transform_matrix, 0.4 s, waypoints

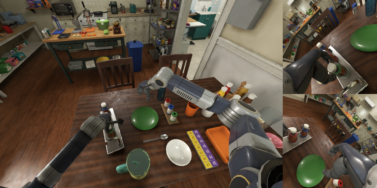R 572 -52 290, 0 0 -100, 85 53 0, 55, tips 15 12 124, 24 82 126, 6 82 125, -10 40 66, -21 39 60. L 446 168 179, 0 0 -100, -99 -14 0, 45, tips 14 -17 125, 25 -76 126, 6 -78 125, -10 -40 61, -21 -39 55. Base. Camera 114 -5 777, 70 -5 -71, -7 -100 0
right matrix: -0.526 0.850 0.001 0.572 0.850 0.526 0.000 -0.052 -0.001 0.000 -1.000 0.290; gripper: 0.055; thumb: 0.015 0.012 0.124; index: 0.024 0.082 0.126; middle: 0.006 0.082 0.125; ring: -0.010 0.040 0.066; little: -0.021 0.039 0.060
left matrix: 0.138 -0.990 -0.004 0.446 -0.990 -0.138 0.002 0.168 -0.002 0.003 -1.000 0.179; gripper: 0.045; thumb: 0.014 -0.017 0.125; index: 0.025 -0.076 0.126; middle: 0.006 -0.078 0.125; ring: -0.010 -0.040 0.061; little: -0.021 -0.039 0.055
base: 0.000 0.000 0.000

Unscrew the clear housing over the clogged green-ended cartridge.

right matrix: -0.526 0.851 0.000 0.573 0.851 0.526 -0.001 -0.052 -0.001 -0.001 -1.000 0.289; middle: 0.007 0.083 0.125; little: -0.021 0.039 0.059
left matrix: -0.654 -0.756 -0.005 0.446 -0.756 0.654 0.003 0.169 0.002 0.006 -1.000 0.178; thumb: 0.015 -0.017 0.125; index: 0.023 -0.076 0.126; middle: 0.006 -0.076 0.125; ring: -0.010 -0.041 0.065; little: -0.021 -0.040 0.059
